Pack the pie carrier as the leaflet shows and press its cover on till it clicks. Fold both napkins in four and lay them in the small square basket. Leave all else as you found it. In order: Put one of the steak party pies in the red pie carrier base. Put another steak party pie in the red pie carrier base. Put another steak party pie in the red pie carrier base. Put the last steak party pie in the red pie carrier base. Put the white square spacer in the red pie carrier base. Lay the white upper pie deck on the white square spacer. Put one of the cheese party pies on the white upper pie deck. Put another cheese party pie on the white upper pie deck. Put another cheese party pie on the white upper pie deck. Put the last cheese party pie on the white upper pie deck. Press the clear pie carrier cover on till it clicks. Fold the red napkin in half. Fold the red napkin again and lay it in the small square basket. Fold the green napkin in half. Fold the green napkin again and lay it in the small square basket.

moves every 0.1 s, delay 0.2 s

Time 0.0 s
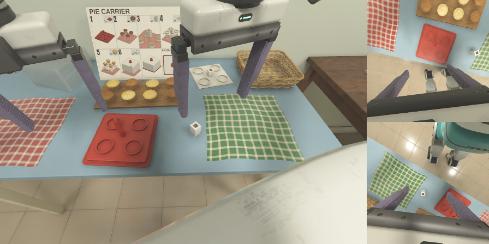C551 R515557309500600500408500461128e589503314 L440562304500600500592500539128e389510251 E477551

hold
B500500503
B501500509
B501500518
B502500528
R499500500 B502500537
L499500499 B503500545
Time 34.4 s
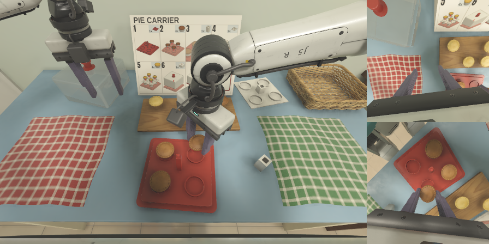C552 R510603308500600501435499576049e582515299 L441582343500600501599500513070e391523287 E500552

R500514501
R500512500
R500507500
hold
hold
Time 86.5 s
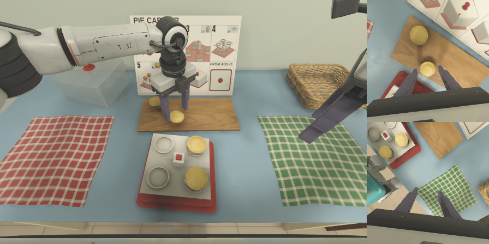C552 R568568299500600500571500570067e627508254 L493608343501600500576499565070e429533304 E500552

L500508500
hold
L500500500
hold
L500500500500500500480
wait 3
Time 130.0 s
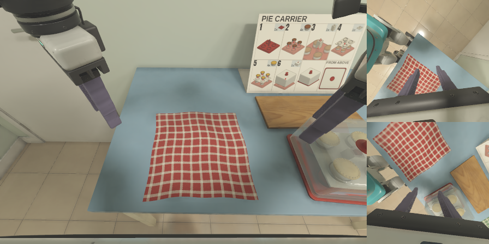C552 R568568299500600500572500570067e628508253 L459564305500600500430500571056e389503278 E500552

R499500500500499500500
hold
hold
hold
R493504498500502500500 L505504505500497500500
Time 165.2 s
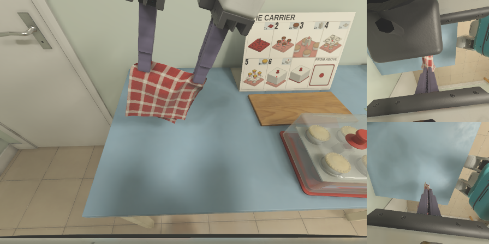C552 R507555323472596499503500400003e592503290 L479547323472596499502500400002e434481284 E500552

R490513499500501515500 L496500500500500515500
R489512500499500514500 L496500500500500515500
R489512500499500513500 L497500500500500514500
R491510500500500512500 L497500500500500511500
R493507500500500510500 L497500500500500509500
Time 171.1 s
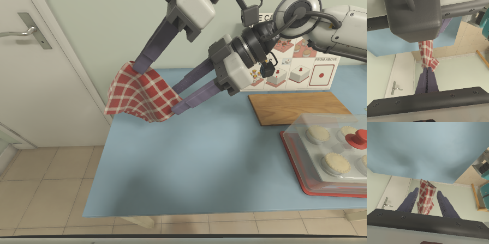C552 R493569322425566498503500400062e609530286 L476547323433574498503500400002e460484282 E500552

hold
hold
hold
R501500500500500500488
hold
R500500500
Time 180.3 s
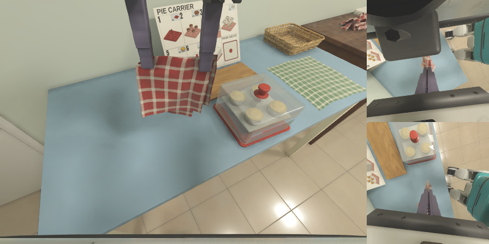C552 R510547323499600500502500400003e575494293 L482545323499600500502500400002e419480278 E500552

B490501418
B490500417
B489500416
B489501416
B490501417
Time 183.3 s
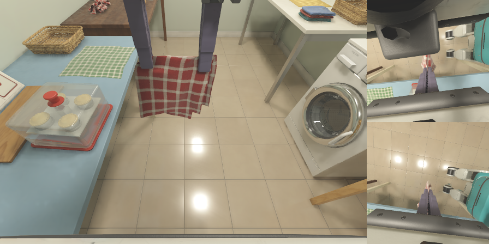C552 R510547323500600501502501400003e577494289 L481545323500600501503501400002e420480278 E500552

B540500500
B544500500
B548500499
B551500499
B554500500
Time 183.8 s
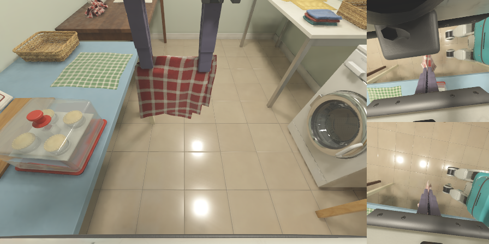C552 R510547323500600501502501400003e577494288 L481545323500600501503501400002e420480277 E500552

B557500500
B561500500
B564500500
B566500500
B567500500
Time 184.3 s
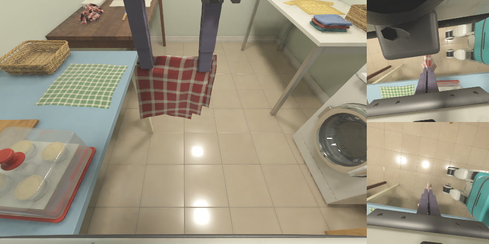C552 R510547323500600501502501400003e577494287 L481545323500600501503501400002e420480276 E500552

B569500500
B571500500
B573500499
B574500499
B574500500
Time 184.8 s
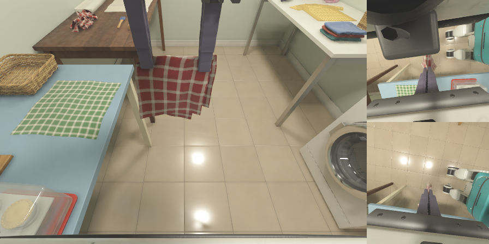C552 R510547323500600500502500400003e577494287 L481545323500600501503501400002e420480276 E500552

B574500500
B574500500
B575500500
B574500500
B573500499
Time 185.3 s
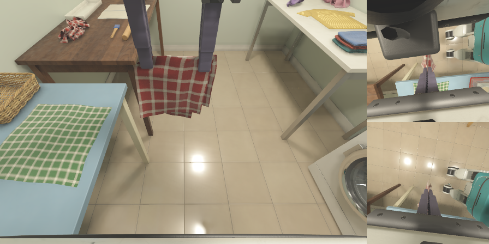C552 R510547323500600500502500400003e577494287 L481545323500600501503501400002e420480275 E500552

B572500499
B570500500
B569500500
B567500500
B564500500
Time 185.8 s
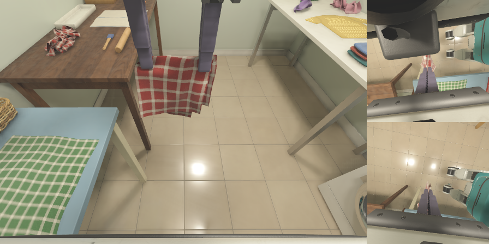C552 R510547323500600500502500400003e577494287 L481545323500600500503501400002e420480276 E500552

B561500500
B559500500
B557500500
B553500500
B549500500
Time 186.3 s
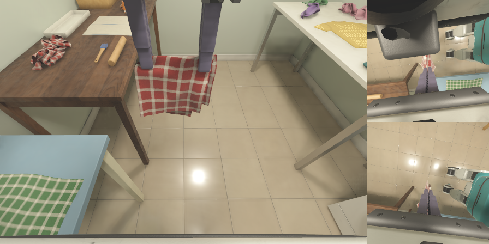C552 R510547323500600500502500400003e577494288 L481545323500600501503501400002e420480276 E500552

B545500500
B542500499
B538500499
B534500500
B529500500
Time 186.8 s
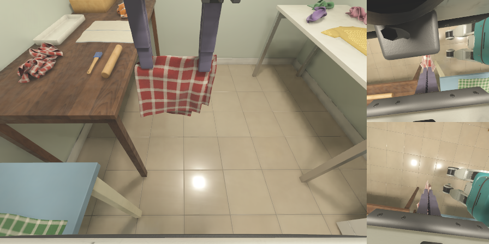C552 R510547323500600500502500400003e577494289 L481545323500600500503501400002e420480277 E500552

B525500500
B520500500
B515500500
B511500500
B506500500
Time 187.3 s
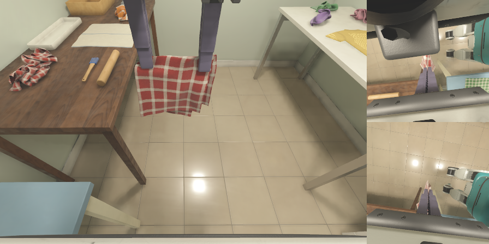C552 R510547323500600500502500400003e577494290 L481545323500600500503500400002e420480278 E500552

hold
hold
hold
hold
hold
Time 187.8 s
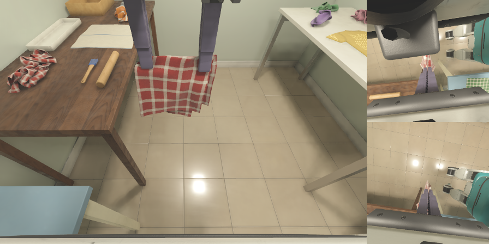C552 R510547323500600500502500400003e577494291 L481545323500600501503501400002e420480280 E500552

hold
hold
hold
hold
hold
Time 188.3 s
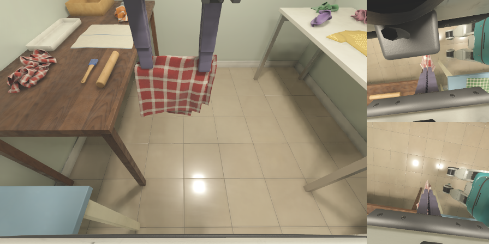C552 R510547323500600500502500400003e577494291 L481545323500600501503501400002e420480280 E500552

hold
hold
hold
hold
hold
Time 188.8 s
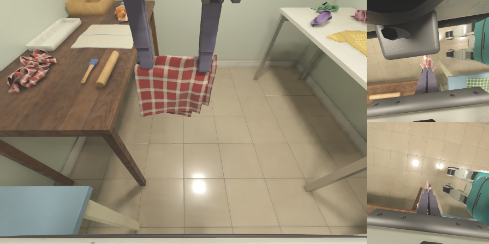C552 R510547323500600500502500400003e577494291 L481545323500600501503501400002e420480280 E500552

hold
hold
hold
B501500503
B502500511
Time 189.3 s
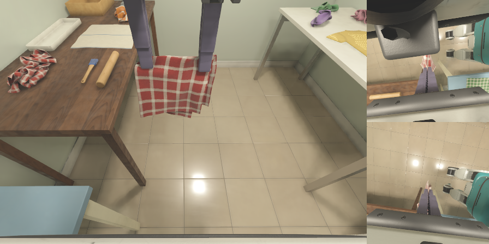C552 R510547323500600500502500400003e577494291 L481545323500600501503501400002e420480280 E500552

B503500520
R499500500 B503500529
R499500500 L499500500 B504500538
B506500546
L499500500 B507500553
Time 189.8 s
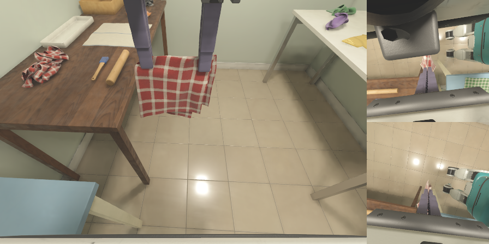C552 R510547323500600500502500400003e578494289 L481545323500600501503501400002e421480280 E500552

B507501559
R499500500 B508501565
B509501571
L499500500 B509500575
B509500578
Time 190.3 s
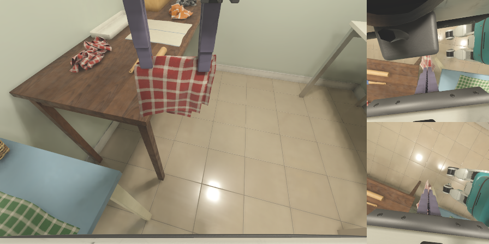C552 R510547323500600500502500400003e578494288 L481545323500600501503501400002e421480281 E500552

B510501579
B510501580
B510501581
B510501580
B510501578
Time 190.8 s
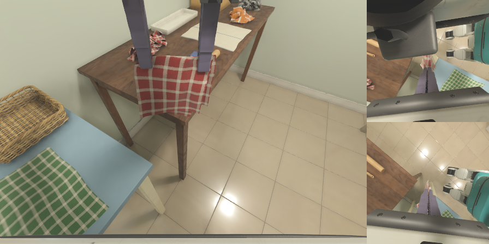C552 R510547323500600500502500400003e579493288 L481545323500600501503501400002e422480281 E500552

B509500574
B508500570
B508501565
B507501560
B507500553
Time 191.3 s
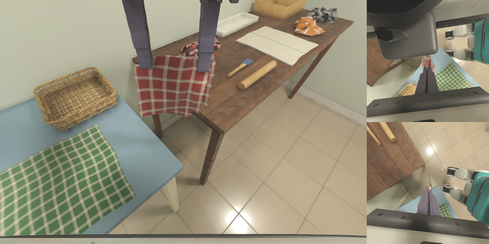C552 R510547323500600500502500400003e578494288 L481545323500600501503501400002e421480281 E500552

B506500545
L501500500 B505500537
R501500500 B503500529
B502500520
L501500500 B501500511
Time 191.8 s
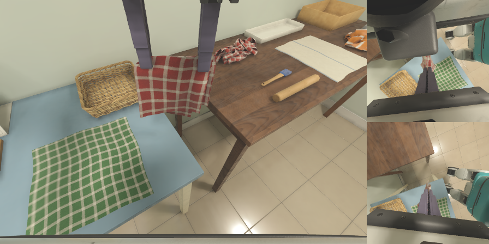C552 R510547323500600500502500400003e577493290 L481545323500600501503501400002e420480280 E500552

R501500500 L502500500
R501500500 L501500500 B500500501
B501500503
B501500505
B501500506
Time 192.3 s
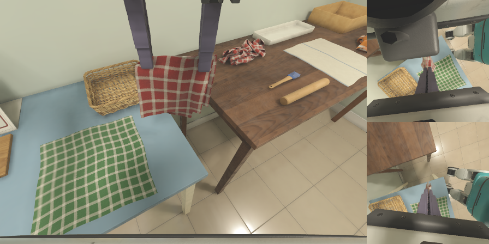C552 R510547324500600500502500400003e577494291 L481545323499600501503501400002e420480280 E500552

B501500507
B501500509
B501500510
B501500511
B501500512
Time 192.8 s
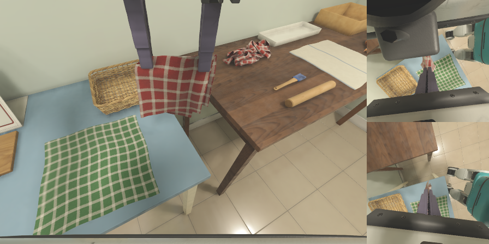C552 R510547323500600500502500400003e577494290 L481545323500600501503501400002e420480280 E500552

B502500513
B502500514
B502500515
B502500516
B502500517
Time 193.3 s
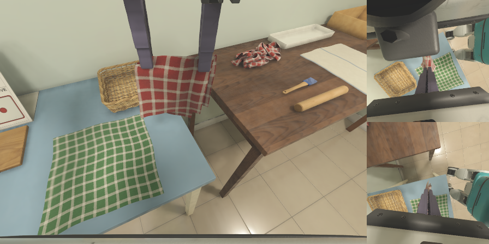C552 R510547323500600500502500400003e577494290 L481545323500600501503501400002e420480280 E500552

B502500517
B502500517
B502500518
B502500518
B502500517
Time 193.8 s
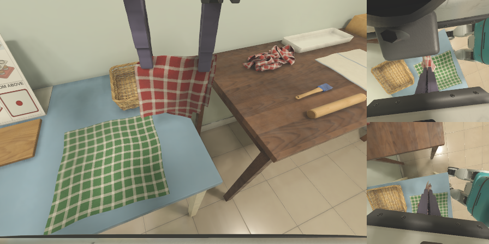C552 R510547323500600500502500400003e577494290 L481545323500600501503501400002e420480280 E500552

B502500517
B502500517
B502500517
B502500516
B502500515
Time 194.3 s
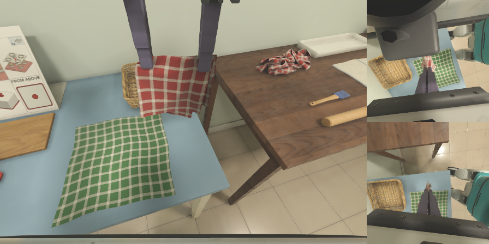C552 R510547323500600500502500400003e577494290 L481545323500600501503501400002e420480280 E500552

B502500514
B502500513
B502500512
B501500511
B501500510
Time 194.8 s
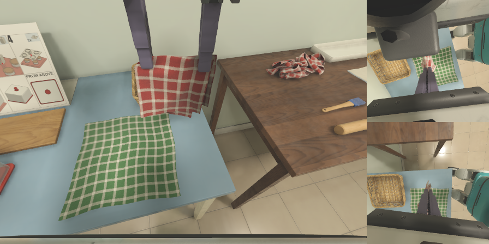C552 R510547323500600500502500400003e577494290 L481545323500600501503501400002e420480280 E500552

B501500509
B501500507
B501500506
B501500504
B500500503
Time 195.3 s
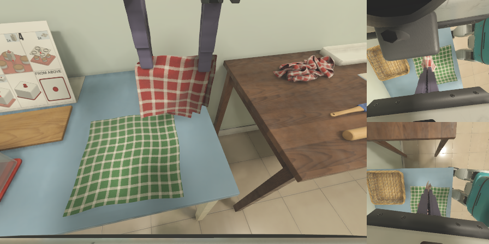C552 R510547323500600500502500400003e577494290 L481545323500600501503501400002e420480280 E500552

hold
hold
hold
hold
hold
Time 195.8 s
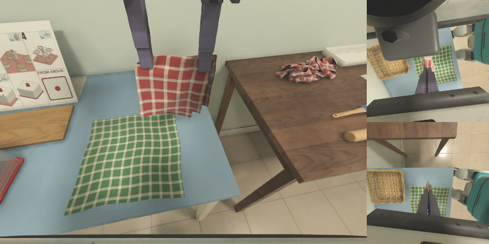C552 R510547323500600500502500400003e577494291 L481545323500600501503501400002e420480280 E500552

hold
hold
hold
hold
hold
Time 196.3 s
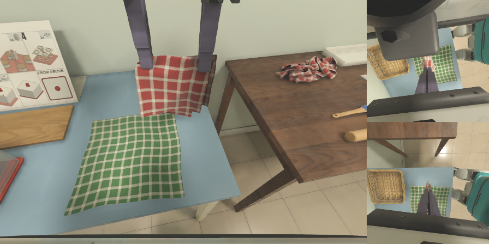C552 R510547323500600500502500400003e577494291 L481545323500600501503501400002e420480280 E500552

hold
hold
hold
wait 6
R499501507502500500500 L499501507502500500500
R498502515504499500500 L498503514504499501500
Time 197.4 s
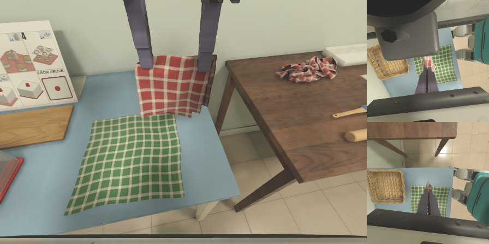C552 R510547323500600500502500400003e577494291 L481545323500600501503501400002e420480280 E500552

R497504522505498501500 L497504520505498501500
R497504526507498501500 L497504524507498501500
R496504530508499501500 L496504528508499501500
R495505533509498501500 L495505530509499501500
R495506538510498501500 L495506534510498501500
